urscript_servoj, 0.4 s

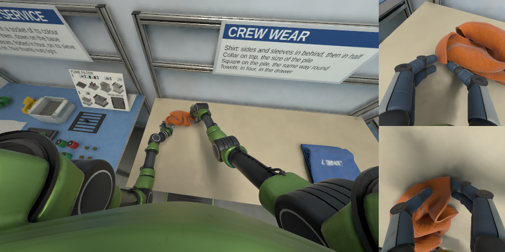R joints -21 34 43 14 -38 159, 668 18 820, 0 0 -100, -83 -56 0, 35, tips 0 -27 145, 12 25 147, -12 26 147. L joints 6 -8 85 64 -37 38, 583 232 832, 79 21 -57, 25 -97 0, 19, tips 0 18 146, 12 -18 146, -12 -18 146. Torso joints 709. Base. Head 6 60. Camera 100 7 1698, 49 5 -87, 10 -100 0
servoj([-0.3608, 0.5852, 0.7539, 0.2392, -0.6638, 2.7694]) # right
rq_move(183) # right
set_thumb([0.000, -0.027, 0.145]) # right
set_index([0.012, 0.025, 0.147]) # right
set_middle([-0.012, 0.026, 0.147]) # right
servoj([0.1077, -0.1461, 1.4906, 1.1165, -0.6494, 0.6546]) # left
rq_move(217) # left
set_thumb([0.000, 0.018, 0.146]) # left
set_index([0.012, -0.018, 0.146]) # left
set_middle([-0.012, -0.018, 0.146]) # left
set_torso([0.709])
set_base([0.000, 0.000, 0.0000])
set_head([0.0985, 1.0506])

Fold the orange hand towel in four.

servoj([-0.3607, 0.5847, 0.7517, 0.2397, -0.6623, 2.7685]) # right
rq_move(213) # right
set_thumb([0.000, -0.020, 0.145]) # right
set_index([0.012, 0.016, 0.147]) # right
set_middle([-0.012, 0.018, 0.147]) # right
servoj([0.1149, -0.1351, 1.4985, 1.0971, -0.6638, 0.6770]) # left
rq_move(243) # left
set_thumb([0.000, 0.010, 0.146]) # left
set_index([0.012, -0.010, 0.146]) # left
set_middle([-0.012, -0.012, 0.146]) # left
set_base([0.000, 0.000, 0.0001])
set_head([0.0959, 1.0506])
